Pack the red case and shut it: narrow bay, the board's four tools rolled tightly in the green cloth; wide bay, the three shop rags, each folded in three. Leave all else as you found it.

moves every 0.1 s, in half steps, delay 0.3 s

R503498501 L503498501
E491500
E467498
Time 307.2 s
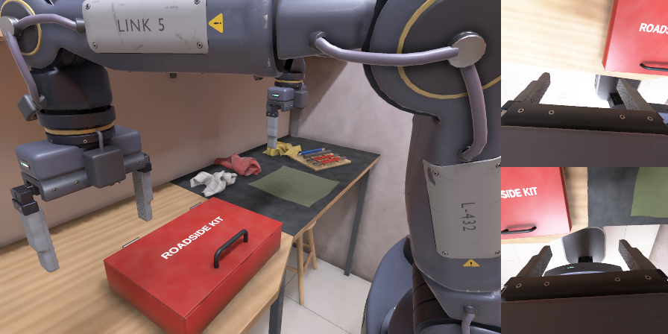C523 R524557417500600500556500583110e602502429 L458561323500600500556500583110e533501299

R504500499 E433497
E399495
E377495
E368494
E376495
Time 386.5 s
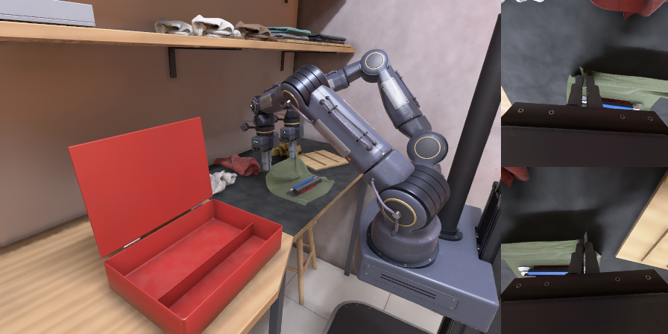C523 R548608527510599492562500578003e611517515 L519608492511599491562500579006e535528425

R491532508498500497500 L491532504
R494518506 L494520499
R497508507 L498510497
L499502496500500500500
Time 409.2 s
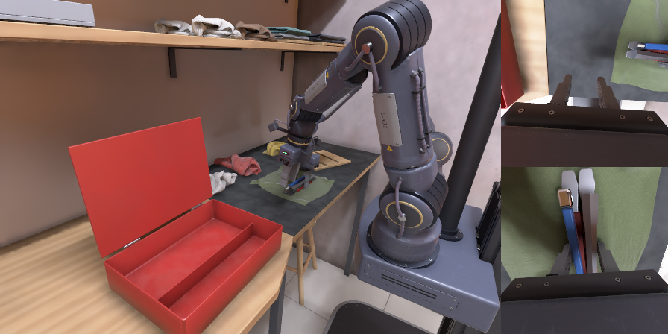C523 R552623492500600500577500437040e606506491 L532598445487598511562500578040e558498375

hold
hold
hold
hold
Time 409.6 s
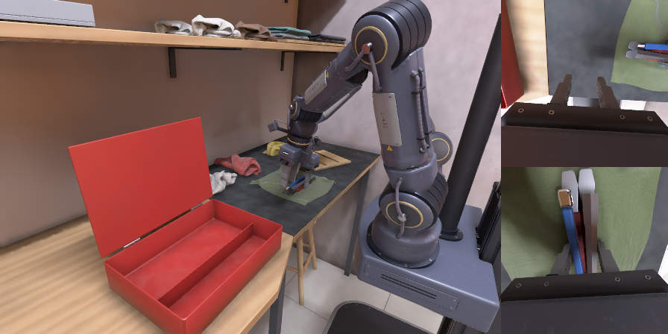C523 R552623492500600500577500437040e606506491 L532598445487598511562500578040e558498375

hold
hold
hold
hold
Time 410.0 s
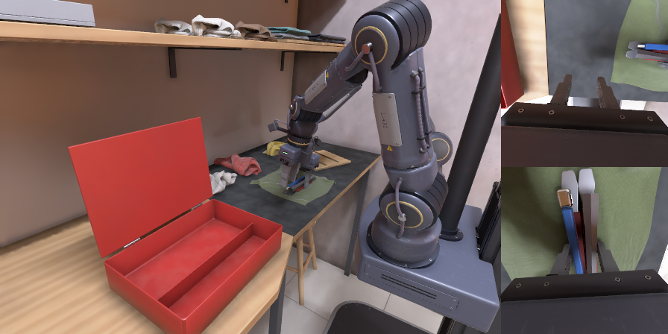C523 R552623492500600500577500437040e606506491 L532598445487598511562500578040e558498375

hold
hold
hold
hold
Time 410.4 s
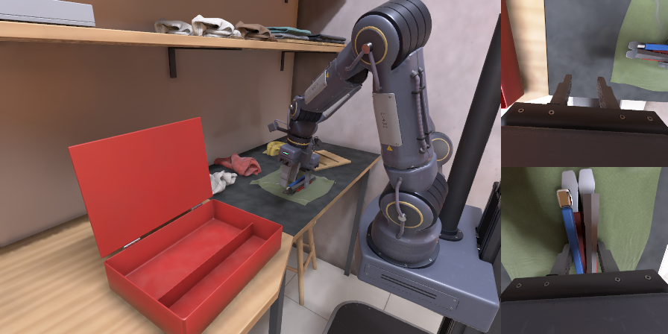C523 R552623492500600500577500437040e606506491 L532598445487598511562500578040e558498375

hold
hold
R502500499500500500510
R502500499500500500508
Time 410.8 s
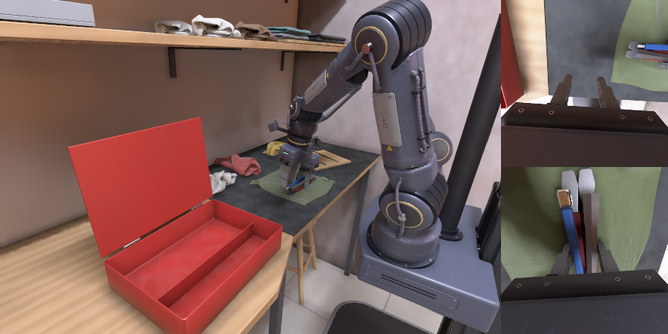C523 R552623492500600500577500437040e606506491 L532598445487598511562500578040e558498375

hold
hold
R503496501
R503490501
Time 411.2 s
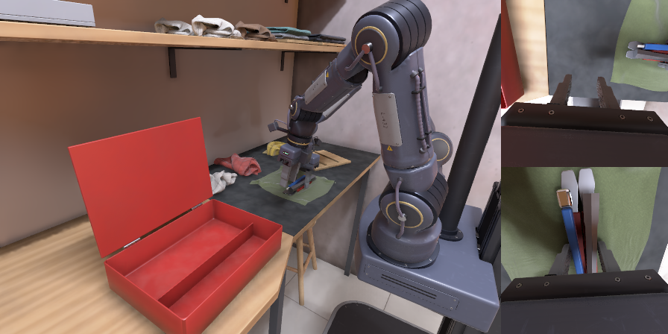C523 R552623492500600500577500437050e605506491 L532598445487598511562500578040e558498375

R502486499
R500486500
R500488500
hold
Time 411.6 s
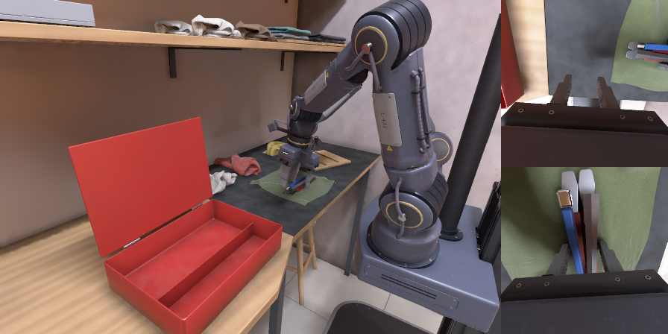C523 R553622492500600500577500437048e606506491 L532598445487599511562500578040e558498375

hold
R502498499500500500496
hold
hold
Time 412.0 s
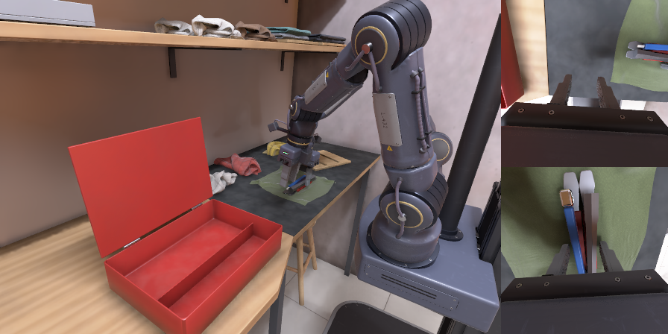C523 R552620492500600500577500437048e607505491 L532598445487598511562500578040e558498375

R503500501
R503500501500500500496
hold
R502498499500500500496
hold
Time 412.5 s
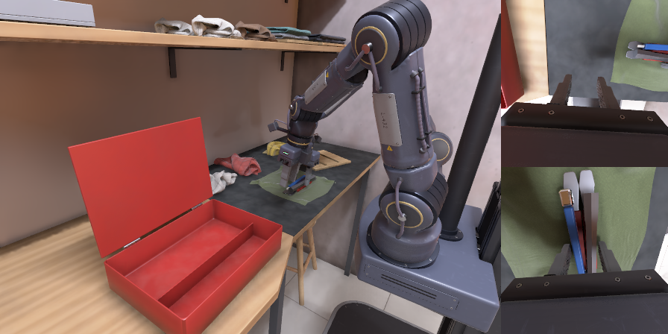C523 R552620492500600500577500437040e607505491 L532598445487598511562500578040e558498375

R502498499500500500496
hold
hold
hold
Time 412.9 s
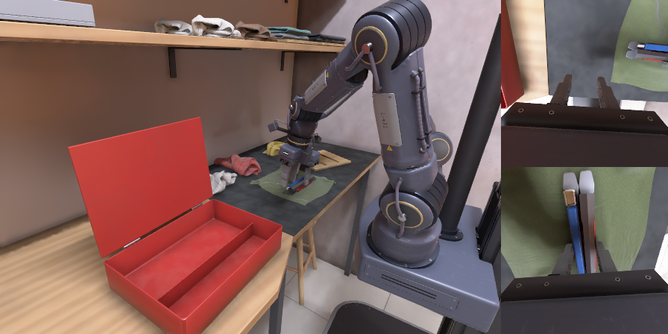C523 R552620492500600500577500437033e607505491 L532598445487598511562500578040e558498375

hold
hold
R502500499500500500513
hold
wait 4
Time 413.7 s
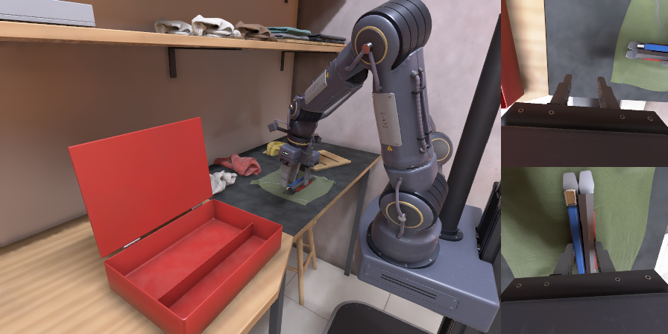C523 R552620492500600500577500437033e607505491 L532598445487598511562500578040e558498375

R503496501
R503482501
R502464499
R500454500
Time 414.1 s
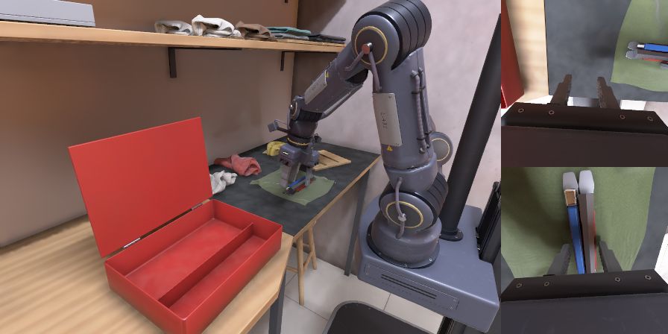C523 R552620492500600500577500437046e607505491 L532598445487598511562500578040e558498375

R502452499
R502468499
R502484499
hold
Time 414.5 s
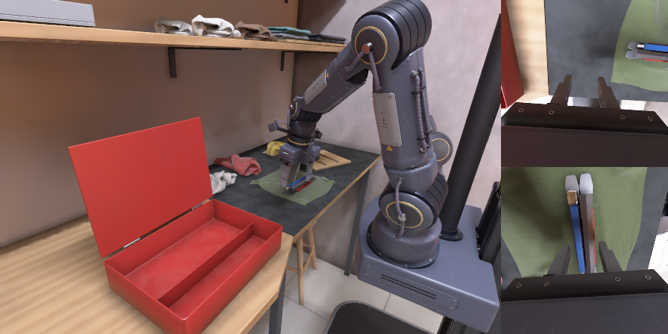C523 R552614492500600500577500437046e611503491 L532598445487598511562500578040e558498375

hold
hold
hold
R500500500
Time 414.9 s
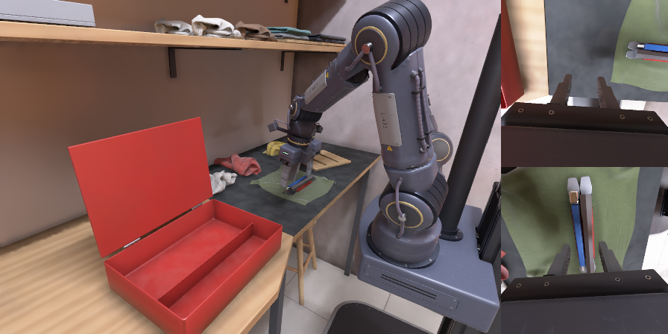C523 R553610492500600500577500437046e613502491 L532598445487598511562500578040e558498375

R501500502
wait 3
R515498504504486502500 L508504504501500502500
R528496513507472503497 L514510510502500503500
R534494515507464503500 L516512513502500503500
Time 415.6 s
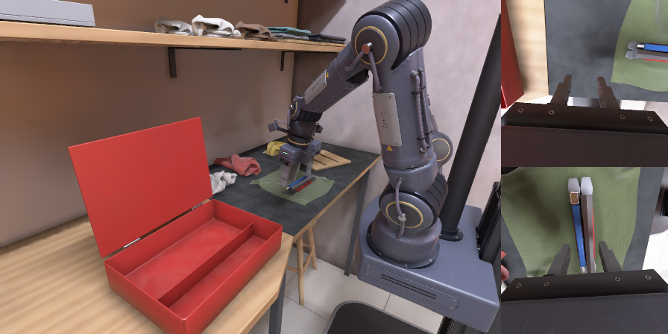C523 R552610493500600500577500437046e613502491 L532598445487598511562500578040e558498375

R534496515506464501500 L516512513502500503500
R533496514507464500500 L516512513504500502500
R534496515509464499500 L516512513502502503497
R534496515509464499500 L515512512502500503500
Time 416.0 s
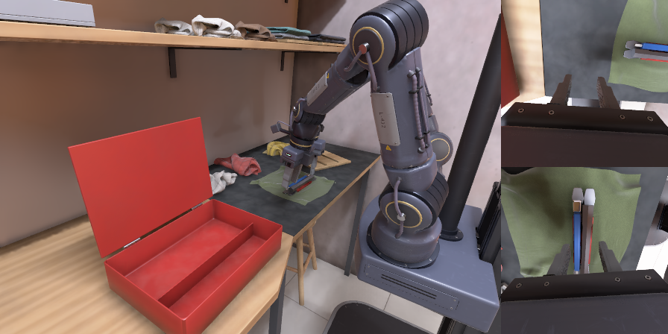C523 R556610494499600503585503447046e618500492 L534600446485598512562500578040e558498376

R533496517507464500500 L516512513502500503500
R533496514507464500497 L515512512504500502500e491504511
R533496514509464499496 L516514513502502503500e490506514
R534496515509464499500 L515514512502500503500e492504517
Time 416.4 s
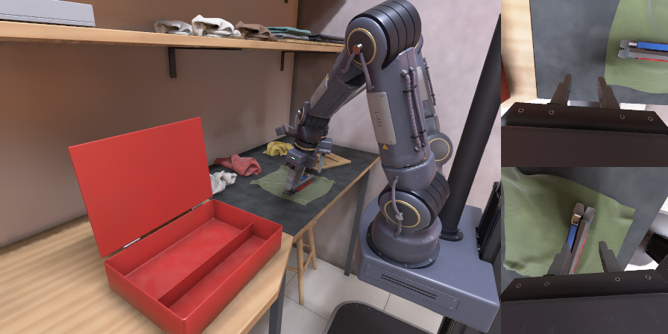C523 R564609498497600508597505475043e624499493 L537603449483598514562500578040e557499379

R534496515508464497500 L516512513503500505500
R533496514509466496500 L515510512
R533498514509466496497 L517512510502502503500
R529500512509466499500 L515512512504500502497
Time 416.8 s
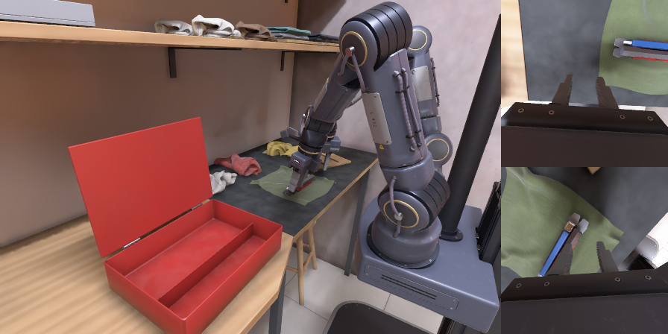C523 R570609501495599513600505502039e631497494 L540606452481597515563500578037e555499383

R526502507509466499500 L516512513504500502500
R522504500507464500500 L515512512502500503500
R518508495507464503500 L515512512502502503496
R514512493508466504500 L515514512502502503500
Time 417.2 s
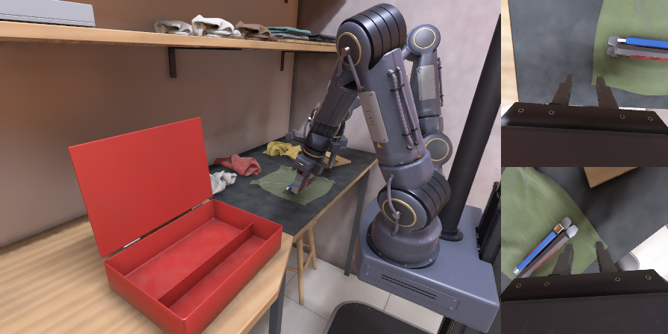C523 R577608504492598518596503527036e638496494 L543609455479596518563500578037e555500387

R511516488508466504497 L515512512502500503500
R508518487508464504500 L515512512502500503500
R510516486509464506496 L516512513504500502500
R510516486509466506500 L516512513505500504500
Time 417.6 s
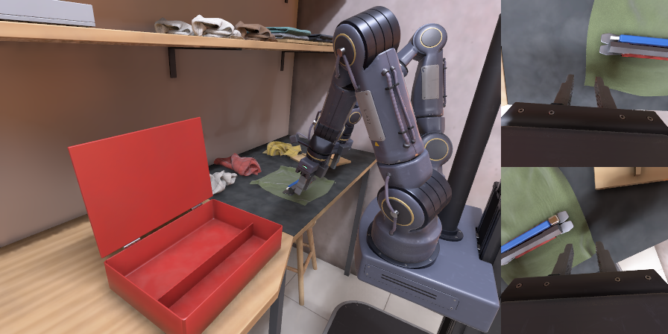C523 R581610504486597520586502551036e642496494 L546612458477595519563500577033e555500391

R510514486509468506500 L514512510
R506510491505480504500 L509506506
hold
hold
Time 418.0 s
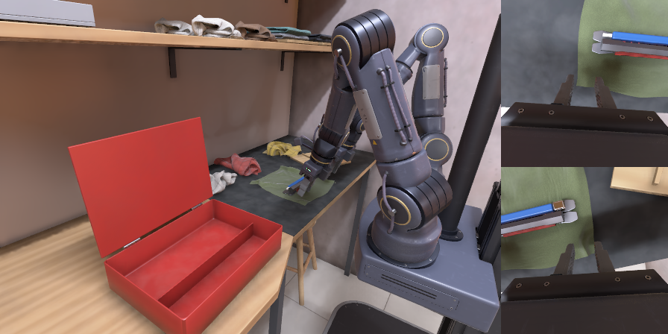C523 R582614501477595522570501571032e643496494 L549614460475594521563500578033e555500397

L502500499
hold
R502500499 L502502499
R502510499 L501510497
R502522499 L501522497
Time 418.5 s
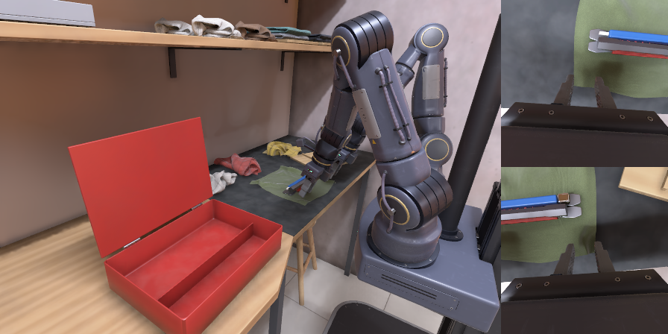C523 R583615500474594521564500577032e642496494 L550615461474594522563500578033e556501399

R500530500 L501528497
R500528500 L503526498
R501520497 L503520498
R501512497500500500496 L502514499501500502496
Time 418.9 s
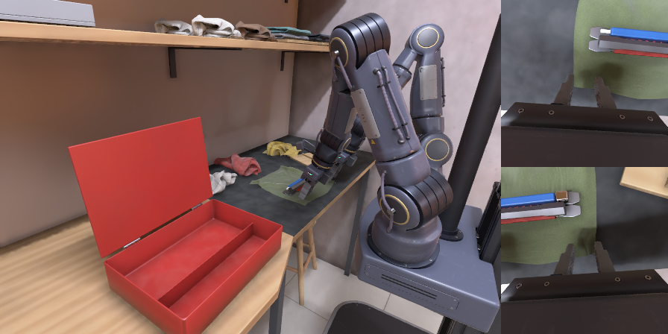C523 R583619500474594521564500577032e639496494 L550619461474594522563500578033e555501401

R501506497 L503506501
R498502497 L503502501
R498502497 L502502503
R498502497501500502496 L505502504500500500496
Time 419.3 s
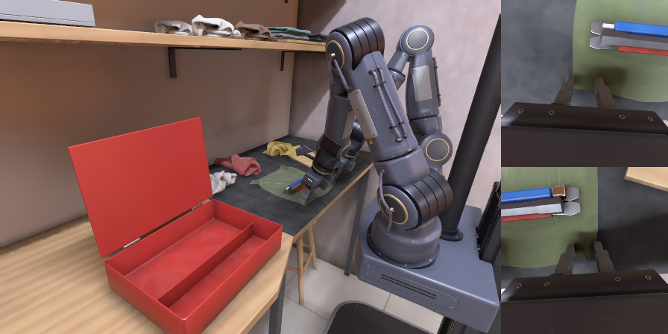C523 R583623500474594521564500577032e632497493 L550623461473594522563500578033e555503406

R497502495 L505502504500500500496
R497502495500500500496 L505502504500500500496
R496502493 L505502504499500498496
R497502495500498500496 L505502504499500498496
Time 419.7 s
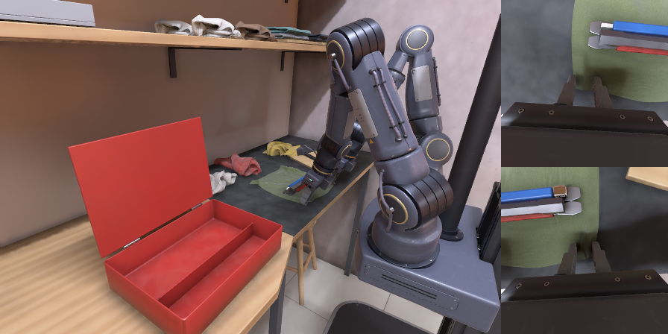C523 R582623500473594522564500577024e631497493 L551623462473594522563500578026e555503407

R494502492 L506502506502502499496
R494502492500500500496 L506502506502502499496
L506500506500500500496
R497502495498500501497 L505500504500500500496
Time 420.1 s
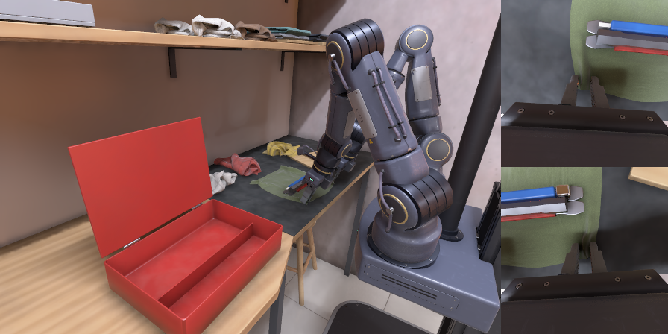C523 R582623499473594522563500577017e631497493 L552623463473594521563500578018e555503407

L504502502500500500496
R499502498500500500497 L500502500502500499497
L500500500500500500497
R500502500500500500497 L499502498500500500500
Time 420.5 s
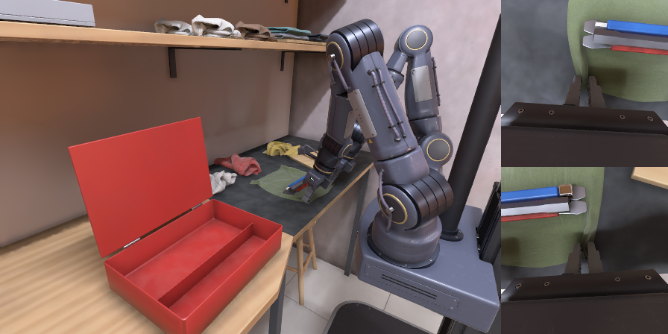C523 R581623498473594522564500577010e630497492 L552623463473594521563500577009e556503408

hold
hold
R501494504496500493500 L499494498495500496500
R499486506491500487500 L497486499489500488500
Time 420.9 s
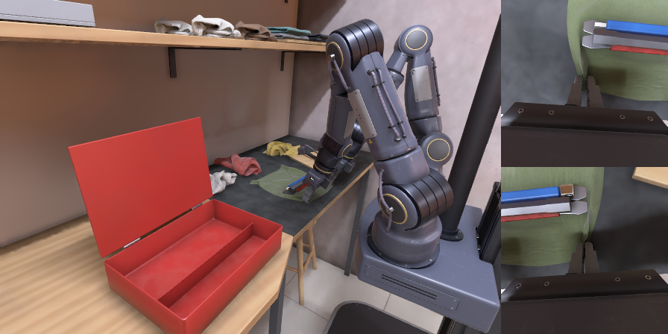C523 R581623498473594522564500577002e630497492 L552623463474594522563500577008e556503408

R496478505484500480505 L494478502484500480500
R495474503479500473500 L492474503478500474500
R490472507474500469500 L488472508475500471500
R488474511473500467500 L485474510474500469500
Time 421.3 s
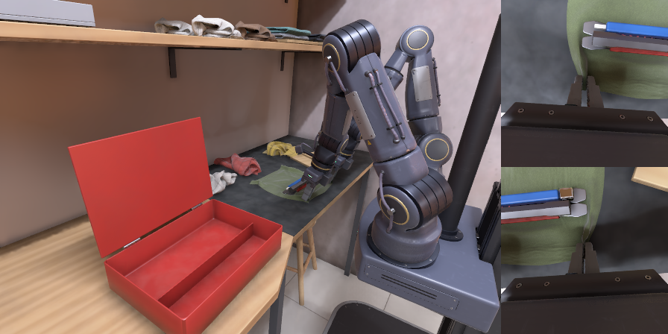C523 R581621499479596518564500577002e632497494 L552621464479596517563500577008e553504406

R485476513474500469500 L483476511474500469500
R483478514474500469500 L483478511474500469500
R483482514474500469500 L483482514474500469500
R481486515475500471500 L481486515475500471500
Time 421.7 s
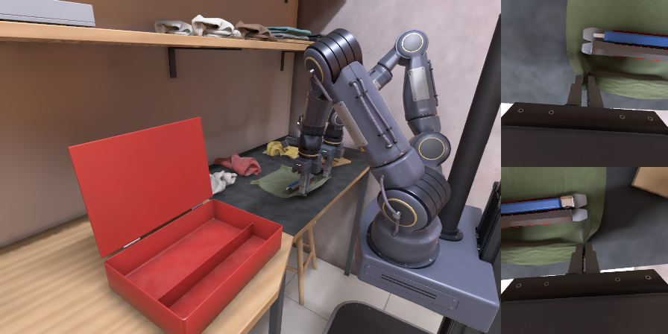C523 R578615501500600500564500577003e633500501 L549616466500600500563500577008e544508403

R481490515475500471500 L481490515475500471500
R483494514475500471500 L482494512475500471500
R485498513475500471500 L482498512475500471500
R485502513477500470500 L482502512475500471500
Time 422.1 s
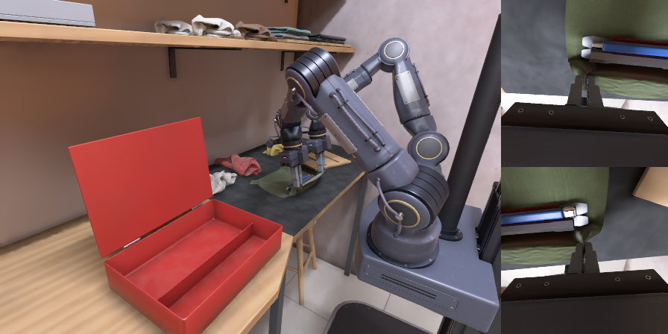C523 R574612504521596482564500577003e624506508 L545612469522596482563500577008e536517409

R485504513479498473500 L483504511477500472500
R485504513480500475500 L485506510478500474500
R487504513482500476500 L488504511483500478500
R488504511484500480500 L488504511485502481500
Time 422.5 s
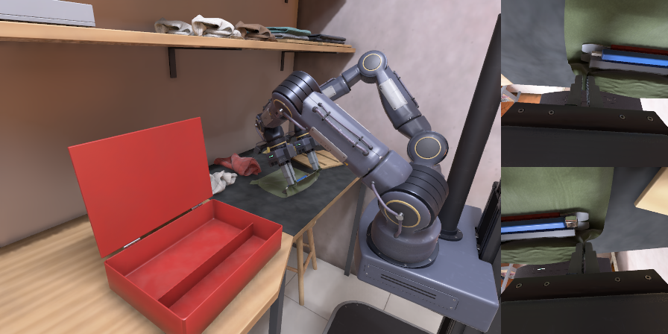C523 R570612507541585466564500577003e611516514 L541612472541585467563500578008e530530419

R491504508488500486500 L490504507488502486500
R493504507493500490500 L492504506492500491500
R493502504 L493500504
R495500503500500500511 L494500502498500501506
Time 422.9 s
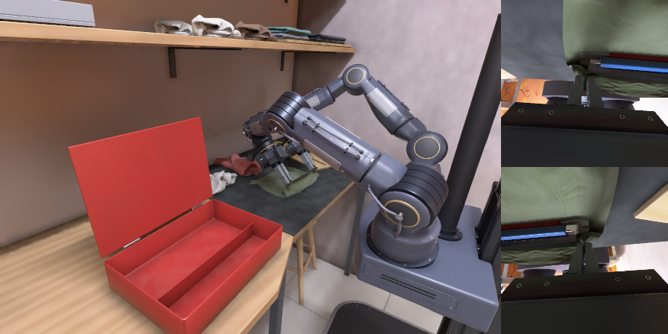C523 R567613510553572456564500577003e601527518 L538613475554572456563499577008e528542429

R495500503 L494500502
R496500505502500503521 L495502503502500503516
R493500504505498504500 L493502504506500506500
R492500506507498507506 L492500506507500507506
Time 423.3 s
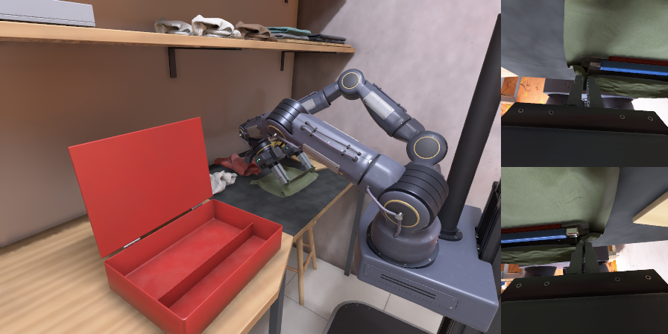C523 R565613511555570454564500577006e598532519 L537613476556570455563500578009e528547432

R487498509511500512500 L487498509511500512500
R483494514514500517504 L481494515514500517504e501484490
R476486518517500522500 L476484518517500522500
R471478522520500525500 L472478523518500524500
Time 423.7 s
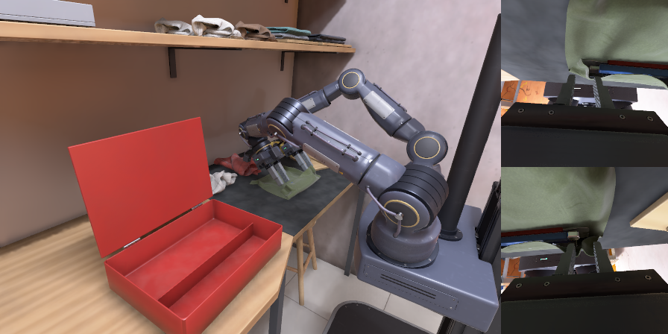C523 R564614513553573457563500577030e598531519 L535614478553573457563500578030e528547432

R467470527522500526500 L467470527522500526500
R467470527521500524500 L467470527521500524500
R478480517513500515500 L480480516513500515500
R492492506504500507503 L492492506504500507503
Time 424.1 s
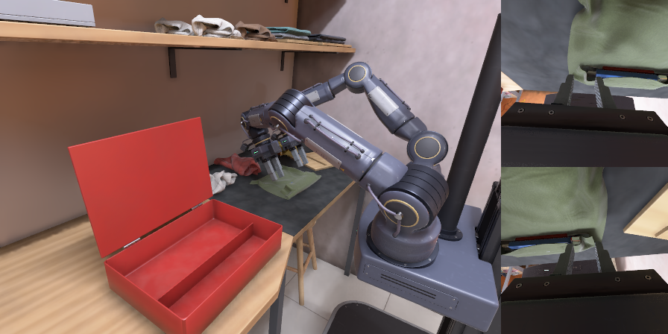C523 R558611517540586467563500577034e601525517 L529611482540585467563500578034e529541430

hold
hold
hold
hold
